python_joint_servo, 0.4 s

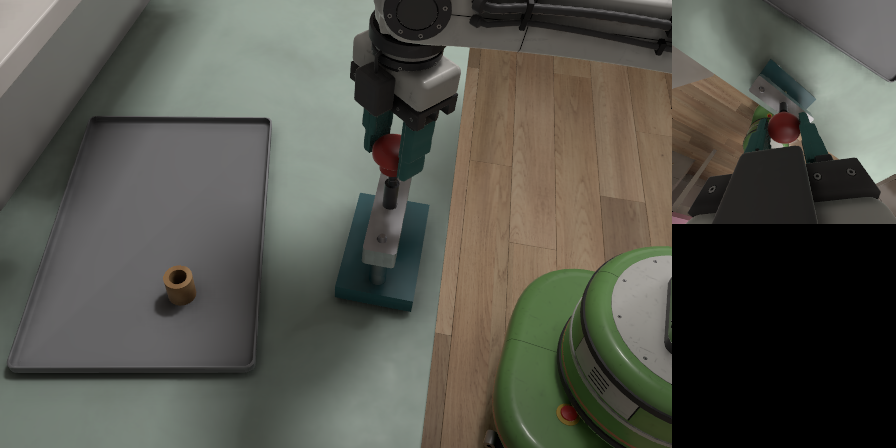R joints -127 92 86 113 -94 -93 -44, 460 373 178, 0 0 -100, 86 -52 0, 42. Torso joints 462. Base. Camera 351 860 647, 21 -61 -76, -93 -35 2
arm.servo_j([-2.224, 1.607, 1.496, 1.967, -1.636, -1.623, -0.775])
arm.gripper.move(0.042)
torso.move(0.462)
base.move(0.000, 0.000, 0.000)

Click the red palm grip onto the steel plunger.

arm.servo_j([-2.225, 1.604, 1.502, 1.971, -1.627, -1.621, -0.782])
arm.gripper.move(0.032)
